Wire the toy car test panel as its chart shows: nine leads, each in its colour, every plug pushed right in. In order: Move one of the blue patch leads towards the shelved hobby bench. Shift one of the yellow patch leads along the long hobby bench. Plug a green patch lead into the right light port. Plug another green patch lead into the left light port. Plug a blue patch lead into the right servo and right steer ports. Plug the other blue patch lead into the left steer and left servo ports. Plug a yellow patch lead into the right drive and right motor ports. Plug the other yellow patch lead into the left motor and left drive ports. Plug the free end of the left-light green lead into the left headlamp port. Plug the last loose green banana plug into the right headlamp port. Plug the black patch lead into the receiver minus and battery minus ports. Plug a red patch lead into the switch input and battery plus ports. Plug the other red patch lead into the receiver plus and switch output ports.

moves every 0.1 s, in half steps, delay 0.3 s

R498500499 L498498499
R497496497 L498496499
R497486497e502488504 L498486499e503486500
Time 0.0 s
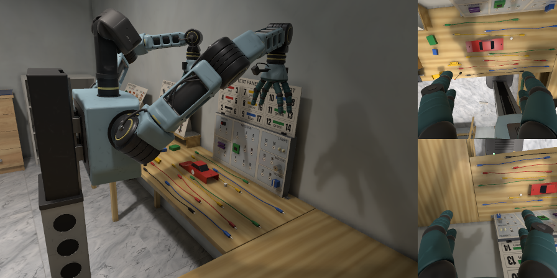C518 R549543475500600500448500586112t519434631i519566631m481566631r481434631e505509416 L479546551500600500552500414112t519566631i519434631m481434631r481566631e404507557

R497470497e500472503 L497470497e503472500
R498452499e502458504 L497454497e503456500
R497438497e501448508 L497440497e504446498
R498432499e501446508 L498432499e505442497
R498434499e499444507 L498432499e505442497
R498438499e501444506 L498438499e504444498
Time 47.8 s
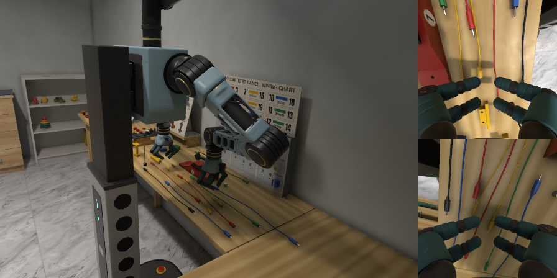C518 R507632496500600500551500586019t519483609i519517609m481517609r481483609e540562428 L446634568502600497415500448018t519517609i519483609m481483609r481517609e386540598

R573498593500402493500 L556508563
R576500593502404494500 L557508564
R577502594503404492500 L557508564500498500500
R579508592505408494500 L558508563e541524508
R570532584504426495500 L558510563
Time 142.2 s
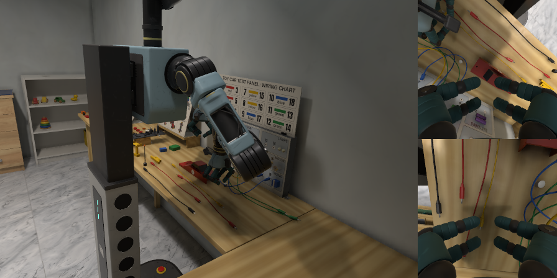C518 R510632496498600502578500562019t519482609i519518609m481517609r481482609e524572420 L492595538500600500405500532018t519517609i519483609m481483609r481517609e444549596

hold
hold
R498502499
hold
hold
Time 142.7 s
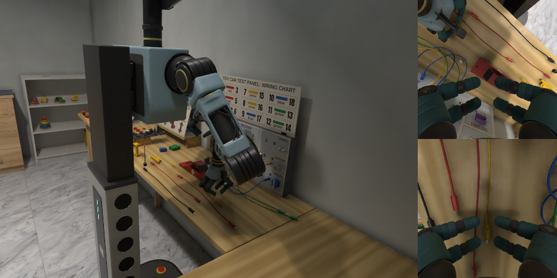C518 R509641496497600503584501554019t519482609i519518609m481517609r481482609e522574420 L492595538500600500405500532018t519517609i519483609m481483609r481517609e444549596

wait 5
R500500500
hold
hold
hold
R498516499501502498500
R498532499501504498500t500503498i500495497m500495497r500505497
R497542500t500502500i500498500m500498500r500502500
R497542500500504500500t500504498i500494497m500493497r500506497
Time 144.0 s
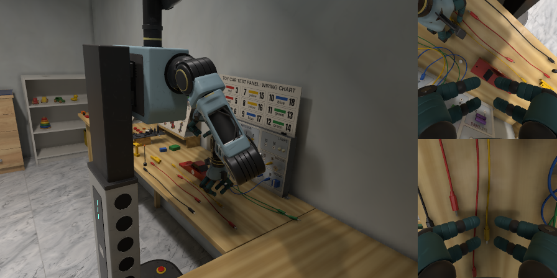C518 R509641496498600503584500554019t519482609i519518609m481517609r481482609e522574420 L492595538500600500405500532018t519517609i519483609m481483609r481517609e444549596

R497538500t500499501i500501501m500501501r500499501
R498532499t500500501i500501501m500501501r500499501
R498522499i500502502r500498502
hold
hold
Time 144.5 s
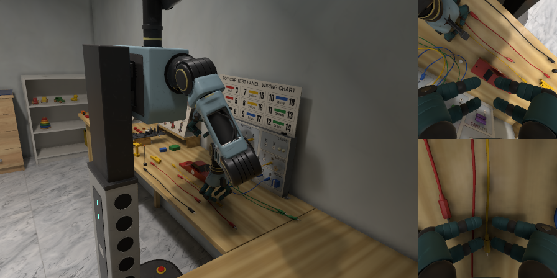C518 R509650496498600503586500552014t519485608i519515608m481514608r481485608e520576421 L492595538500600500405500532018t519517609i519483609m481483609r481517609e444549596

hold
hold
Rr500500501
Rm500501501
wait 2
R500502500t500505500i500495500m500496501r500504501
R501504498
Rt500505500i500495500m500496500r500505500
R500504497t500505500i500495500m500496500r500504500
Rt500505500i500495500m500498501r500500501
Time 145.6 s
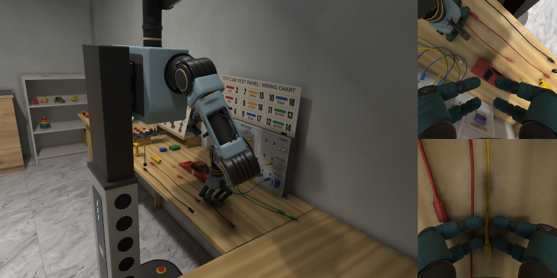C518 R509651496498600503586500552011t519487609i519514609m481514609r481486609e520576421 L492595538500600500405500532018t519517609i519483609m481483609r481517609e444549596

Rt500505500i500495500m500501501
Rt500505500i500495500r500498501
Rt500505500i500495500
Rt500506500i500495500
Rt500502498i500497498m500498499r500502499
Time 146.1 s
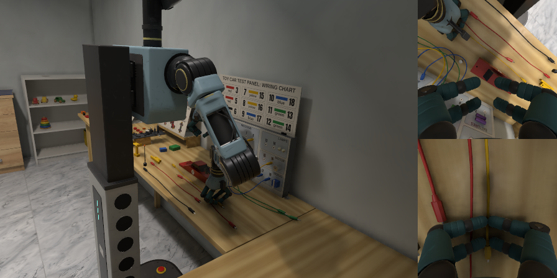C518 R509651496498600503586500552000t519494609i519508609m481510608r481490608e520576421 L492595538500600500405500532018t519517609i519483609m481483609r481517609e444549596

Rt500503497i500494496m500495498r500505498
Rt500505495i500492494m500493496r500508496
Rt500505496r500506497
hold
hold
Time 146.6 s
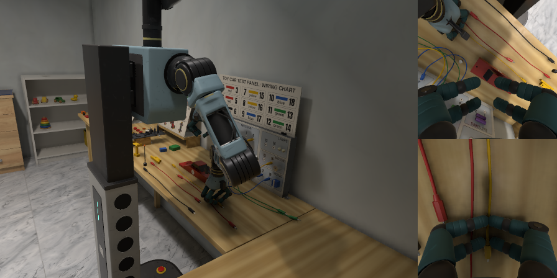C518 R509651496498600503586500552000t519495610i519508610m481510608r481490608e520576421 L492595538500600500405500532018t519517609i519483609m481483609r481517609e444549596

R500484497t500504497i500493496m500496498r500504498
R501464496498498499500i500494497r500503499 L500502497500498500500
R515448486495496496500t500503498i500495497m500498499r500502499 L504514488500488500500
R534446473490494493500i500496498m500499500r500501500 L510532473500476500500
R554450457487490491500r500501499 L519556454498458499500
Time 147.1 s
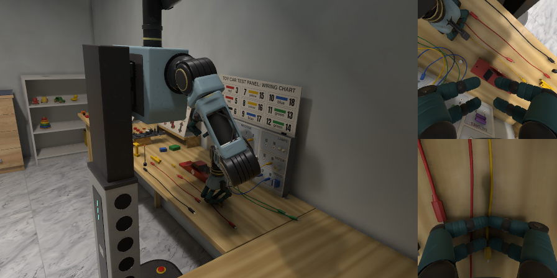C518 R509650496498600503586500552000t519495609i519507609m481509608r481491608e520575421 L492595538500600500405500532018t519517609i519483609m481483609r481517609e444549596

R569456444483488490500t500503498 L525578439498442499500
R577464432484490491500m500498499 L530592428498430499500
R578472423488492493500 L531600424498424499500
R574482416r500502498 L532602422497422498500
R572488412495496496500r500502499 L533604425497422498500
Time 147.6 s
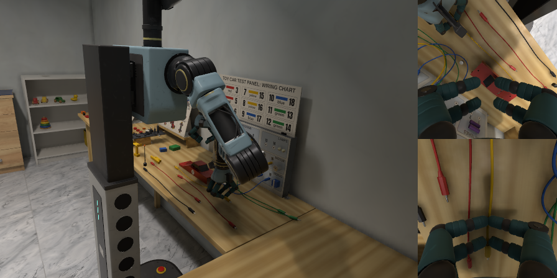C518 R518640489503600496583500556000t519495610i519508610m481510609r481491609e526569416 L496604531499600499400499508018t519517609i519483609m481483609r481517609e449557589

R571492410 L530602428496426495500
R571494410 L526600437498434496500
R572494409 L519592454498450496500e501536441
R569494409 L512584469498466496500e499526457
R569492409 L506568485
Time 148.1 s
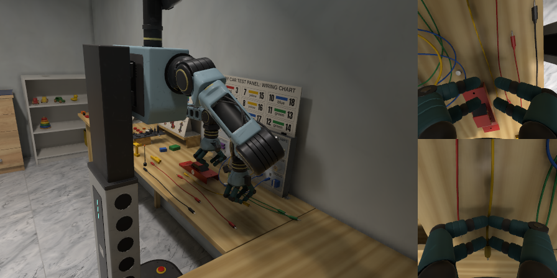C518 R533637471506600492581500559000t519495610i519508610m481510609r481491609e530554403 L503625516500600498410499457018t519517609i519483609m481483609r481517609e452570573

R569492409500498500500 L500552493500490497500
R569492412 L498530499
R564494416
R551496433
R536500454
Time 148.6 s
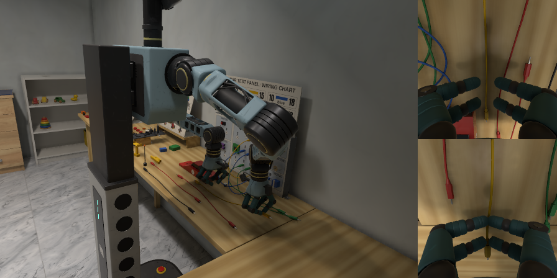C518 R548636453506599492580500560000t519495610i519508610m481510609r481491609e532537395 L505640510502600498420500440018t519517609i519483609m481483609r481517609e452574566

R513506482
R498510503
R489508512
hold
hold
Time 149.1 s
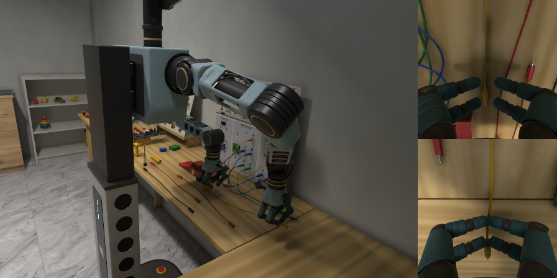C518 R557636443506600492580500560000t519495610i519508610m481510609r481491609e532531394 L505641510502600498420500439018t519517609i519483609m481483609r481517609e452574566

hold
hold
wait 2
L498516506500502500500
L497532510
L499544512
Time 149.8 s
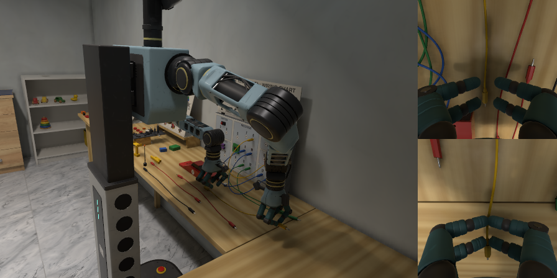C518 R556637444506599492580500560000t519495610i519508610m481510609r481491609e532533394 L505641510502600498420500439018t519517609i519483609m481483609r481517609e452574566

L497544510498502499500
L498540506
L498532503
L497522500
hold
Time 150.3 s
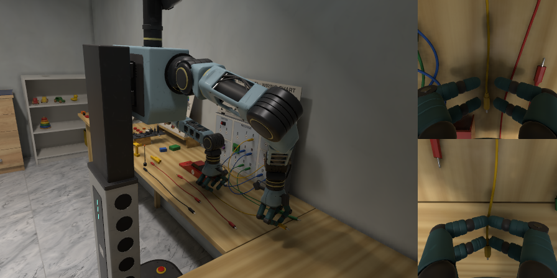C518 R556637444506599492580500560000t519495610i519508610m481510609r481491609e532533394 L505648512502600497420500441018t519517609i519483609m481483609r481517609e451575565

hold
hold
L497502500500500500500
Lr500501501
hold
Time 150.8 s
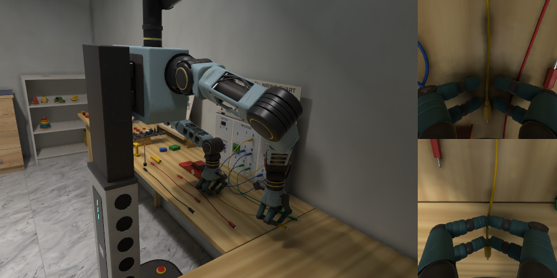C518 R556637444506599492580500560000t519495610i519508610m481510609r481491609e532533394 L505651512502600497419500441018t519517609i519483609m481483608r481517608e450575564

Lm500499501
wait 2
Lt500495500i500505500m500504501r500496501
L496504502
Lt500495500m500504501r500496501
Lt500495500i500505500m500504501r500496501
Lt500495500i500505500m500504501r500496501
Lt500495500i500505500m500504501r500496501
Lt500495500i500505500m500504501r500496501
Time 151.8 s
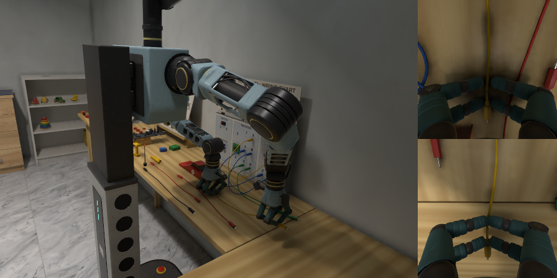C518 R556637444506599492580500560000t519495610i519508610m481510609r481491609e532533394 L505651512502600497419500441007t519512609i519488609m481488608r481512608e450575564

Lt500495500i500505500m500499501r500501501
Lt500495500i500505500
Lt500494499i500506499
Lt500499499i500502499m500501500r500499500
Lt500497497i500504496m500504498r500496498
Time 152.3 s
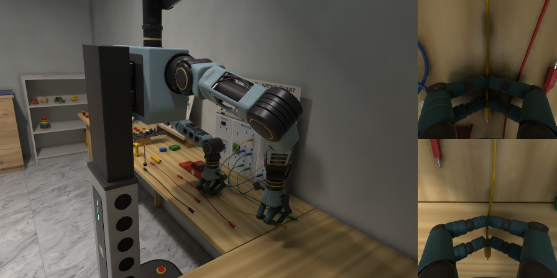C518 R555637444506599492580500560000t519495610i519508610m481510609r481491609e532533394 L505651512502600497419500441000t519506610i519492610m481490609r481510609e450575564

Li500505496m500505498r500495498
hold
hold
R494498505 L500484497r500497499
R490500510 L503464492m500503499
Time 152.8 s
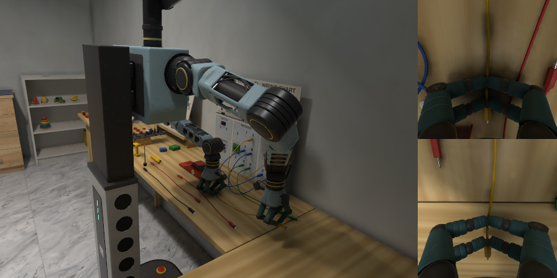C518 R556637444506599492580500560000t519495610i519508610m481510609r481491609e532533394 L505651512502600497419500441000t519505610i519492610m481491608r481509608e450575565

R488494516500498500500 L508440489500502500500i500504498m500502499r500498499
R486484519502494501500 L508424489500504500500e521480513
R482456524503488502500 L504406498500512500500
R482426529505480504500 L497390508502520501500
R482398531506474505500 L491378518502528501500
R481386533507470508500 L489372525502532501500
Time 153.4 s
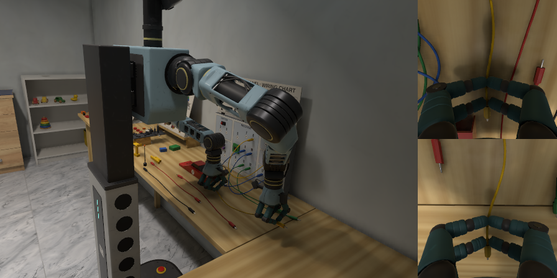C518 R554637446506600492579500561000t519495610i519508610m481510609r481491609e532534394 L506644511502600497419500441000t519506610i519492610m481491609r481509609e452574566

R481380536507468508500 L488370526502534501500
R480380537507464508500 L490370527502538501500
R480384545507458508500 L495374534503546502500e527446537
R478394553504452508500 L502384538503554502500e527440537
R478416563502446507500 L511408543503562502500
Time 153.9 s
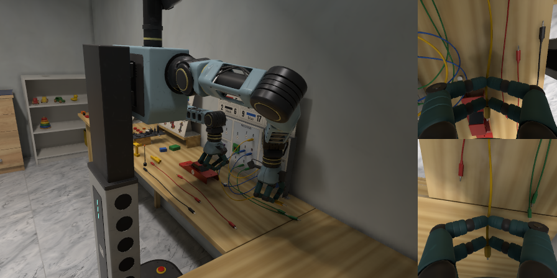C518 R551616453503600498566500575000t519495610i519508610m481510609r481491609e532517393 L505618514502600497409500459000t519506610i519492610m481491609r481509609e455566575

R480442567501442506500 L519434546502566501500
R484466570500440503500 L526462549502568501500
R485482571500440500500 L529480548502570501500
R485492571500442500500e526612542 L532490548502570501500
R485494571501442498500 L532492548503570500500
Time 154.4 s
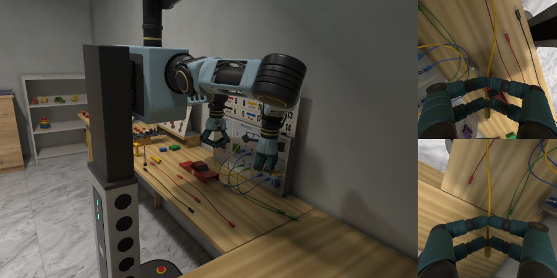C518 R547598464499600500537500593000t519495610i519508610m481510609r481491609e533521394 L507598522500600498400500497000t519506610i519492610m481491609r481509609e459555582

R487496572501442498500 L533494549501570498500
R488496571501442498500 L532494551501568498500
R489498566500446497500 L533496549501564498500
R492498558500452497500 L532500548501556498500
R497502552501458498500 L534506545501546498500
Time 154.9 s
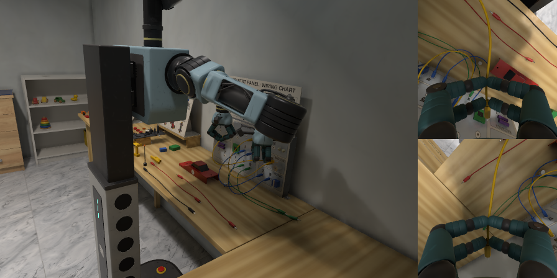C518 R545597478499600500496500600000t519495610i519508610m481510609r481491609e538541404 L514596532500600499410500544000t519506610i519492610m481491609r481509609e460549586

R503504544501464498500 L535514540501538498500
R507508538501468498500 L537520537501530498500
R511508533500474500500 L538524536501526498500
R510508527500478500500 L535522530500520500500t500497498
R507506520500482500500 L527518524500514500500
